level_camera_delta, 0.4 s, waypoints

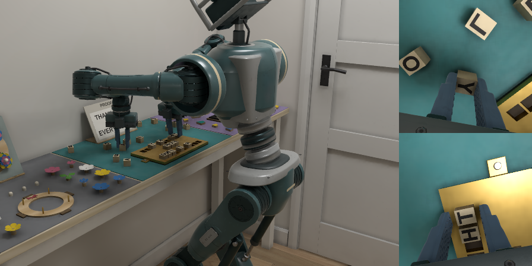R -95 574 1754, 9 99 14, 82 1 -57, 36. L -284 583 1634, 0 100 0, 100 0 -6, 23. Base. Camera 609, 0 31 95, 100 0 0

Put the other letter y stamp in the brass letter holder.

R497473513499529501500 L505465499500511500490 B499500500
